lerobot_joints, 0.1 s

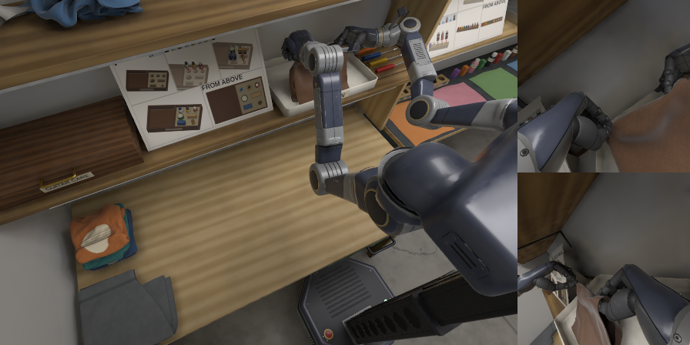R joints -4 57 31 51 54 -90 -7, 648 -65 510, -24 91 -33, 94 30 16, 0, tips 15 35 124, 21 48 125, 5 47 126, -12 47 121, -28 103 103. L joints -9 45 -4 93 -1 -71 7, 656 81 531, 49 -12 -86, -86 11 -50, 0, tips 16 -38 122, 22 -48 125, 3 -46 125, -13 -47 122, -28 -49 109. Torso joints 843. Base. Camera -13 519 1063, 50 -22 -84, -42 -91 -1
{"right_j1.pos": -4.0, "right_j2.pos": 57.2, "right_j3.pos": 31.1, "right_j4.pos": 51.0, "right_j5.pos": 53.8, "right_j6.pos": -90.0, "right_j7.pos": -7.0, "right_grip.pos": 0, "right_thumb_x.pos": 14.5, "right_thumb_y.pos": 35.4, "right_thumb_z.pos": 124.4, "right_index_x.pos": 20.9, "right_index_y.pos": 48.2, "right_index_z.pos": 125.0, "right_middle_x.pos": 4.7, "right_middle_y.pos": 47.2, "right_middle_z.pos": 125.6, "right_ring_x.pos": -12.2, "right_ring_y.pos": 47.0, "right_ring_z.pos": 121.2, "right_little_x.pos": -28.0, "right_little_y.pos": 102.6, "right_little_z.pos": 103.0, "left_j1.pos": -8.9, "left_j2.pos": 45.0, "left_j3.pos": -4.0, "left_j4.pos": 93.4, "left_j5.pos": -0.8, "left_j6.pos": -71.1, "left_j7.pos": 6.5, "left_grip.pos": 0, "left_thumb_x.pos": 15.8, "left_thumb_y.pos": -38.1, "left_thumb_z.pos": 121.9, "left_index_x.pos": 21.7, "left_index_y.pos": -48.1, "left_index_z.pos": 125.0, "left_middle_x.pos": 2.6, "left_middle_y.pos": -45.6, "left_middle_z.pos": 124.7, "left_ring_x.pos": -12.5, "left_ring_y.pos": -46.6, "left_ring_z.pos": 121.8, "left_little_x.pos": -28.0, "left_little_y.pos": -49.3, "left_little_z.pos": 108.9, "t1.pos": 842.8, "forward.pos": 0.0, "left.pos": 0.0, "turn_left.pos": 0.0}

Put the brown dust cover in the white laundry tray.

{"right_j1.pos": -3.6, "right_j2.pos": 57.6, "right_j3.pos": 30.3, "right_j4.pos": 50.0, "right_j5.pos": 53.2, "right_j6.pos": -89.4, "right_j7.pos": -9.2, "right_grip.pos": 0, "right_thumb_x.pos": 20.0, "right_thumb_y.pos": 72.7, "right_thumb_z.pos": 105.1, "right_index_x.pos": 18.5, "right_index_y.pos": 26.8, "right_index_z.pos": 114.4, "right_middle_x.pos": 5.0, "right_middle_y.pos": 36.1, "right_middle_z.pos": 119.0, "right_ring_x.pos": -12.2, "right_ring_y.pos": 47.4, "right_ring_z.pos": 121.2, "right_little_x.pos": -28.0, "right_little_y.pos": 102.6, "right_little_z.pos": 103.0, "left_j1.pos": -8.8, "left_j2.pos": 44.6, "left_j3.pos": -3.9, "left_j4.pos": 92.3, "left_j5.pos": -0.8, "left_j6.pos": -69.7, "left_j7.pos": 6.5, "left_grip.pos": 0, "left_thumb_x.pos": 19.2, "left_thumb_y.pos": -66.5, "left_thumb_z.pos": 107.1, "left_index_x.pos": 18.3, "left_index_y.pos": -27.6, "left_index_z.pos": 114.1, "left_middle_x.pos": 5.2, "left_middle_y.pos": -37.9, "left_middle_z.pos": 119.4, "left_ring_x.pos": -12.6, "left_ring_y.pos": -46.6, "left_ring_z.pos": 121.9, "left_little_x.pos": -27.9, "left_little_y.pos": -49.4, "left_little_z.pos": 108.9, "t1.pos": 842.8, "forward.pos": -0.2, "left.pos": 0.1, "turn_left.pos": 0.0}
